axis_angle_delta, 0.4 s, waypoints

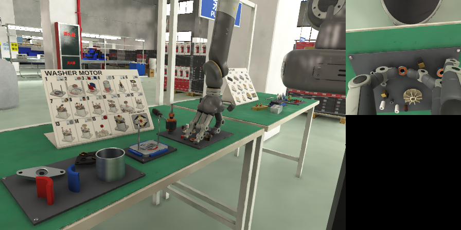R 402 -255 8, 1 1 -100, 43 90 1, 17, tips 0 -23 158, 30 112 167, 0 18 160, -30 112 168. Base. Camera 184 688 328, 37 -90 -24, -92 -39 5

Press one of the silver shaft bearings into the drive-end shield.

position: -0.1 -0.2 0.5; rotation: -0.87 0.50 -0.07 0.7; gripper: 0.3; thumb: 0.0 0.8 -0.4; index: 0.0 -0.4 0.2; middle: 0.0 -1.1 -0.6; ring: 0.0 -0.3 0.2
base: 0.0 0.0 0.0
